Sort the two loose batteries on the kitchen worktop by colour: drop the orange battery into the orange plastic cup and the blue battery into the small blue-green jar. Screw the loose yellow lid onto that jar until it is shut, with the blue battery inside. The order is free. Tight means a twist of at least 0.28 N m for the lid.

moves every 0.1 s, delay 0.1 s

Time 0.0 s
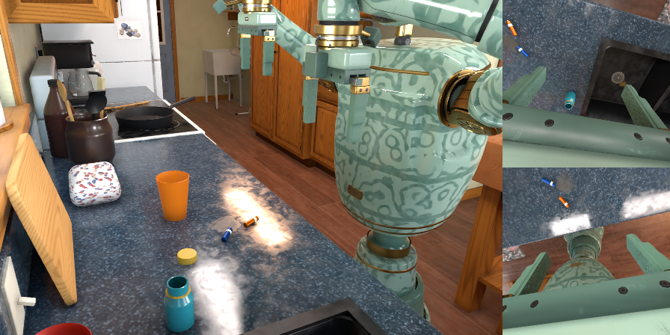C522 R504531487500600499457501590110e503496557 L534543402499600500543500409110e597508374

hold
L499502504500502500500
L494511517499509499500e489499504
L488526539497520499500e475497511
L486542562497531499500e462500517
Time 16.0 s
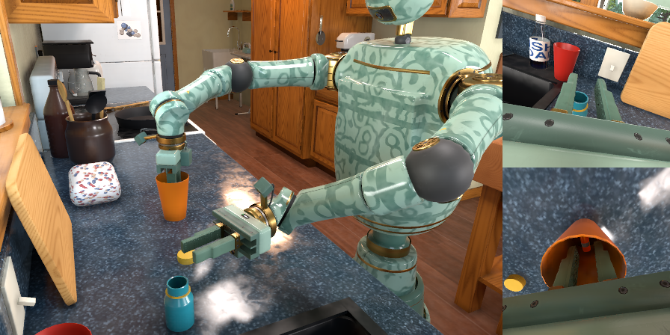C522 R454607473500600500509500600023e491541534 L477588382423501436436500577026e570552382

R500474500 L498502523506504490540
R500458501 L497505538509505485540e490486505
R501449501 L497510551511507481511e485485510
R501456500 L497517556512508480500e483489514
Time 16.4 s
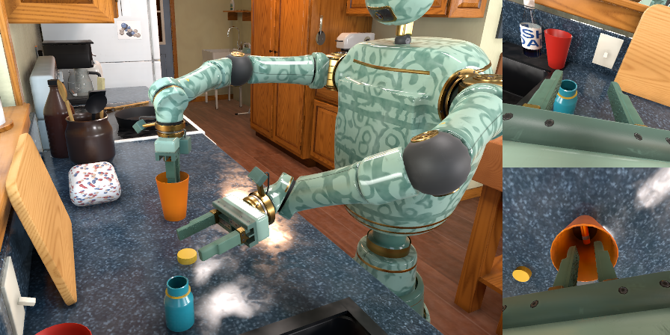C522 R454593473500600500509500600023e491532535 L475591395421521442441502581067e566547384

R501468500 L497522555512508481500e482494517
R500484500 L497529553512508481500e482499519
L497531548511508483500e484502519
L499528537509507487500
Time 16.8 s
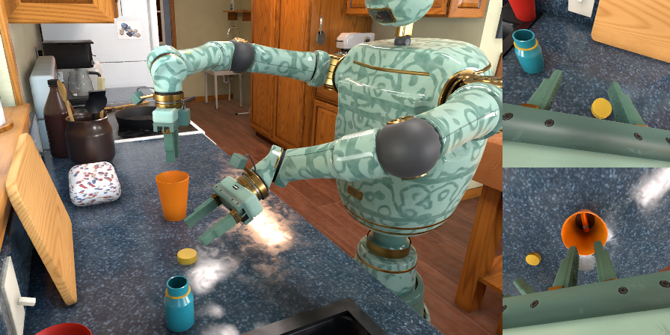C522 R454582473500600500509500600023e492527535 L473602418426552458452502588067e557546393

L500521525507505490500
R501499500 L501510512
L501502503501501499500
hold
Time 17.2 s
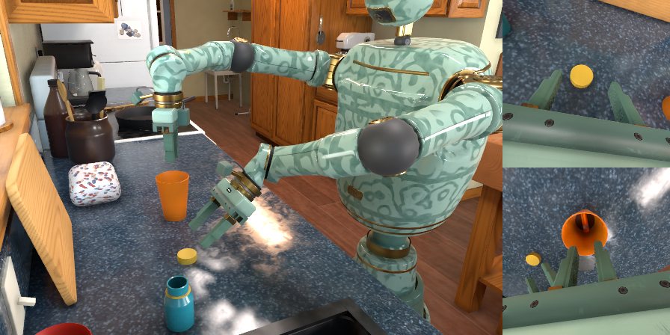C522 R454582473500600500509500600023e492527535 L473609428430564467457500590067e555548396

hold
L496504497
L491509494
L488514491
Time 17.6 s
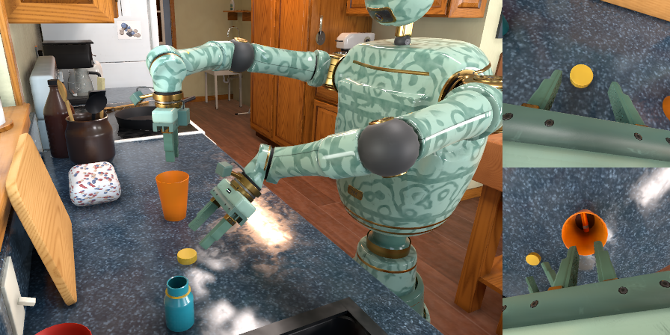C522 R454582473500600500509500600023e492527535 L472611427430564467458500591067e555549396

L487515490
L490512493
L495508496
L499504499
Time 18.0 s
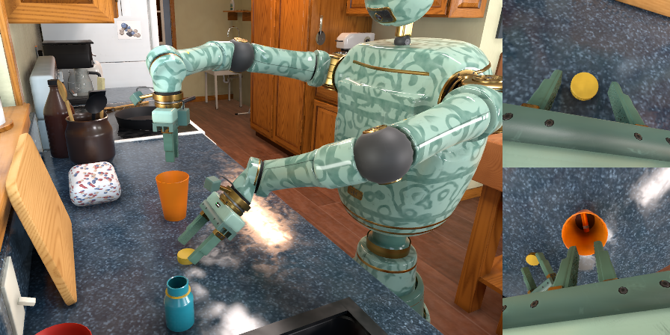C522 R454582473500600500509500600023e492527534 L466617423430564467458500591067e554553398

hold
hold
L500499500501500500460
L500499500501500500460
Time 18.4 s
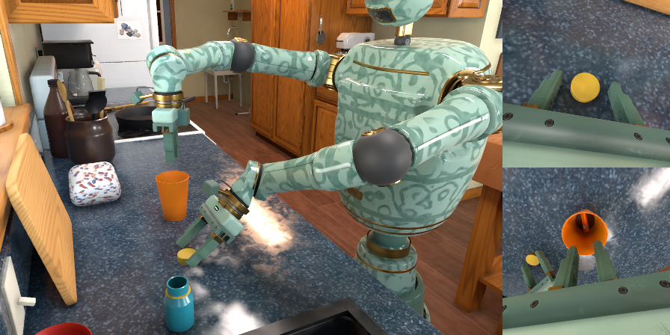C522 R454582473500600500509500600023e492527534 L466618423430564468458500591067e554553398

L501499500500500500460
L501499500500500500461
hold
hold
L501488500
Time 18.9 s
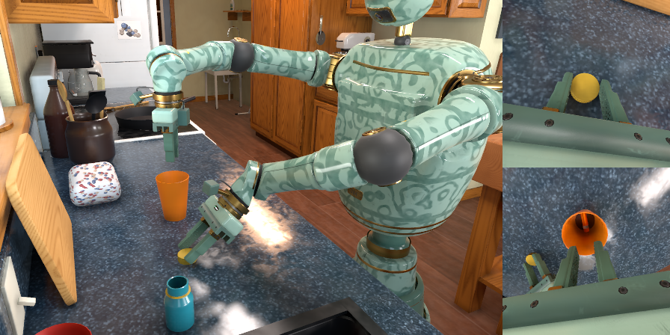C522 R454582473500600500509500600023e492527535 L466617423430564468458500591039e555553398

L501475499500499500500
L503463490500493499500
L507457479500487498500e502472494
L511459466501480498500e503472494
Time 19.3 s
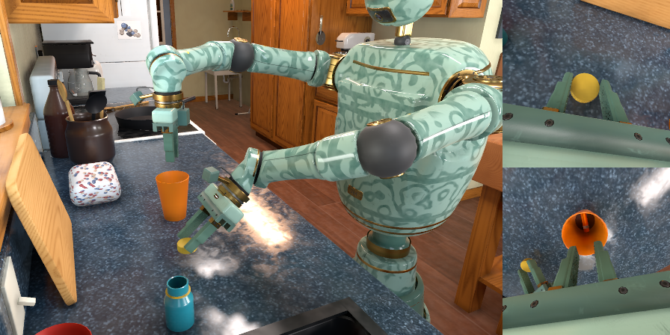C522 R454582473500600500509500600023e492527535 L467605420433565463452500587039e555544395

L515465455501473498500
L517475448499469499500
L518484448498469500500
L515492459498475501500
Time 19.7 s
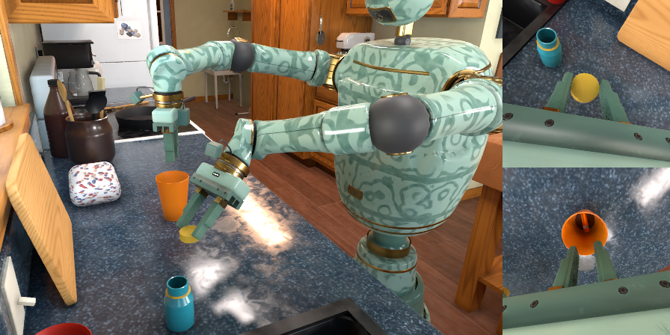C522 R454582473500600500509500600023e492527534 L474592400453566441421500562039e557537393

L511497472498482501500
L506500486498490500500
L502500496499496500500
hold
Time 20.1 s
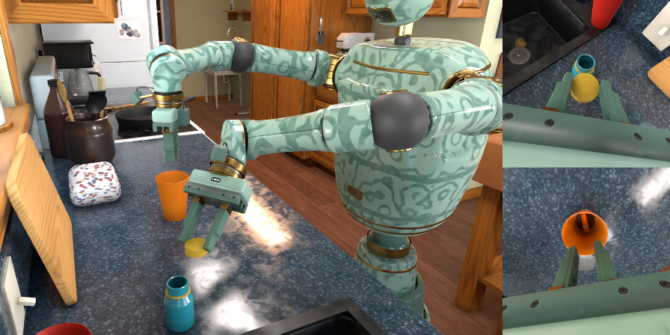C522 R454582473500600500509500600023e492527534 L478591390467564431409500543039e556537394

hold
L498501496495500503500
L496503490488500506500
L493505484481500509500
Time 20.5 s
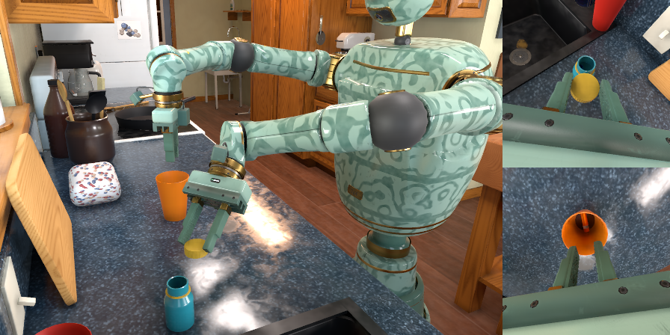C522 R454582473500600500509500600023e492527534 L477591388466559427409499542039e555538395

L491506480477500511500
L492505484480501510500
L495505488486501507500
L497504491493500503500
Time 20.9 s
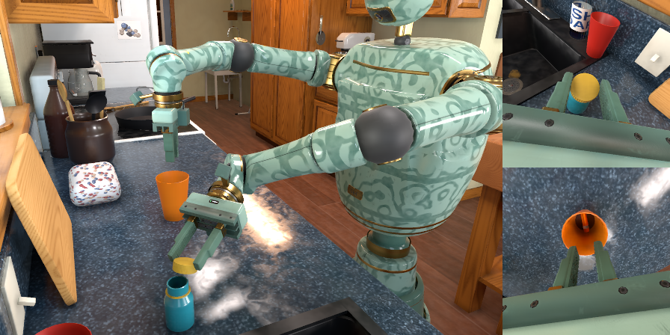C522 R453582473500600500509500600023e492527534 L474594381459530414410500543039e553546399

L497503493
L498502495
L498501496
L499501496e499497501
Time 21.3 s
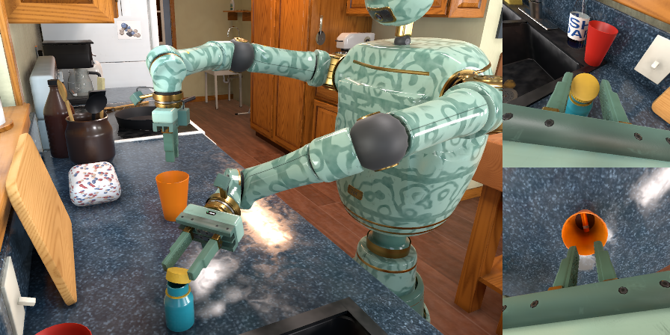C522 R454582473500600500509500600023e492527534 L472595378459526413409500542039e552547400

L500502498502500499500
L500502499507500497500
L500502498512500495500
L500502498517500492500
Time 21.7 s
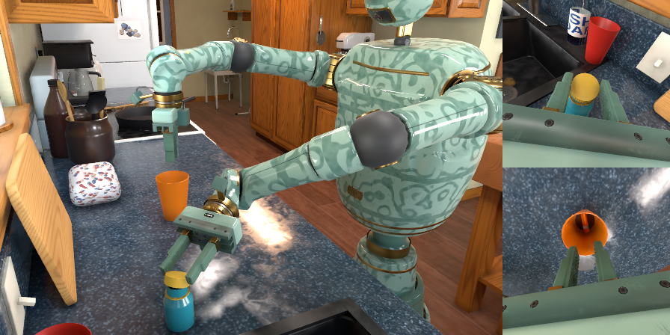C522 R453582473500600500509500600023e492527535 L472596377460534415409500542039e553545399

L500502499520500490500
L499503500518500491500
L500503500514500494500
L501503500508500497500
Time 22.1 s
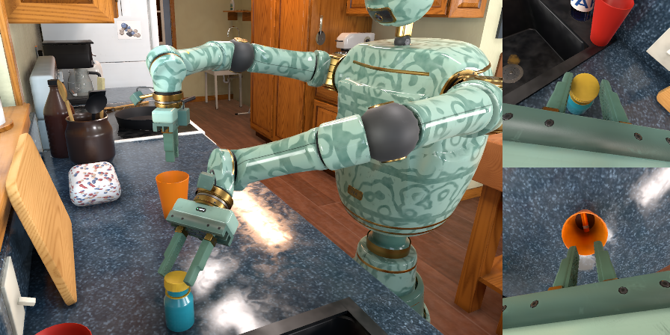C522 R454582473500600500509500600023e492527535 L471598376466560427409500542039e555542396

L501503501
L501502501501500500500
hold
hold
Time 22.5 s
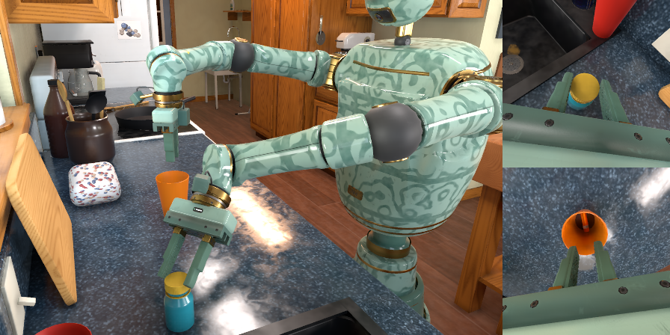C522 R454582473500600500509500600023e492527534 L472598376467564430409499542039e555542395

L500500500500500500500
hold
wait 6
L500499500500500500535
hold
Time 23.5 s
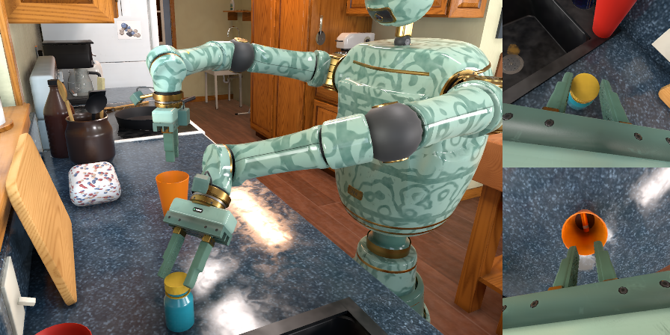C522 R454582473500600500509500600023e492527535 L472598376467564430409499542044e555542395

hold
hold
hold
L501502500498502501500
L500505500494505504500
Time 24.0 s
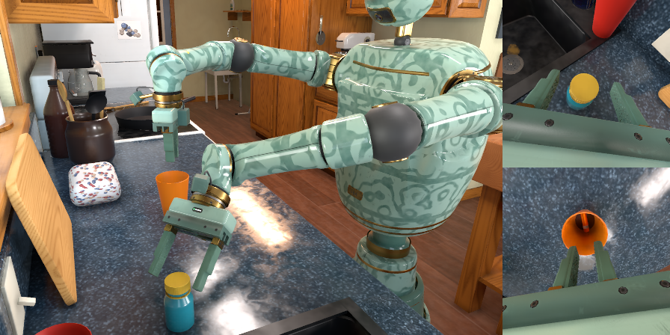C522 R454582473500600500509500600023e492527535 L471598376467564430409499542074e556542395

L500508500489507507500
L499511499484510511500
L499515499481512512500
L499519500482511512500
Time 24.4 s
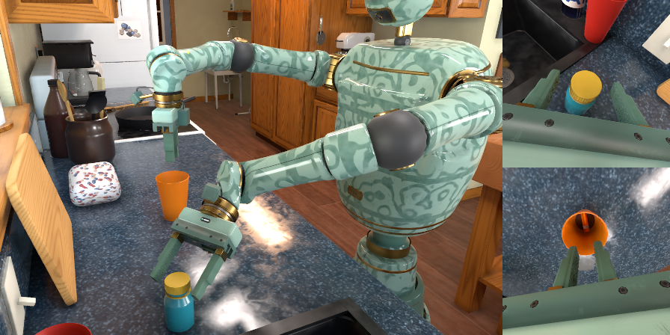C522 R454582473500600500509500600023e492527535 L471603376451544425416498554074e557547393

L499517501486509510500
L500513501489506507500
L501507501493503504500
L501502501498502502460
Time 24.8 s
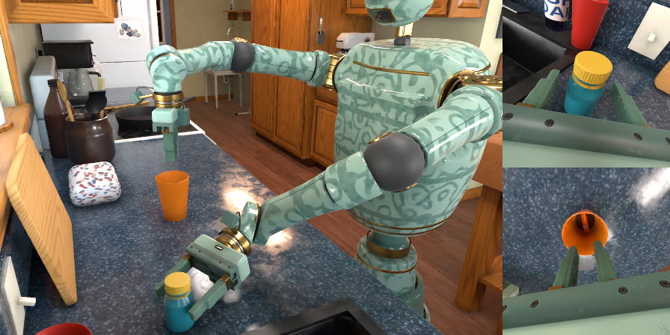C522 R454582473500600500509500600023e492527535 L471610376438522425423500564074e558555395

L501500500500501500460
L500499499500500500460
L500499500500499500490
L500499500500500500490
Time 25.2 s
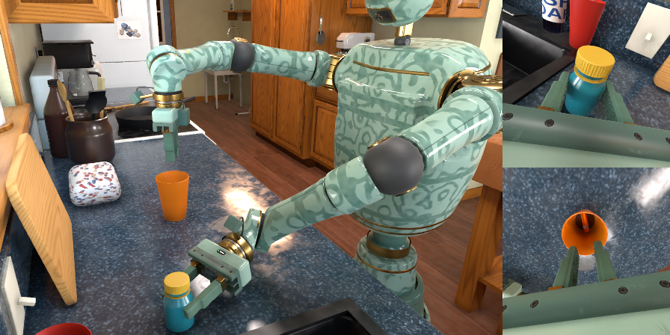C522 R454582473500600500509500600023e492527535 L471610376437521425424500564047e558555395

L501499500500500500490
L501499500
hold
hold
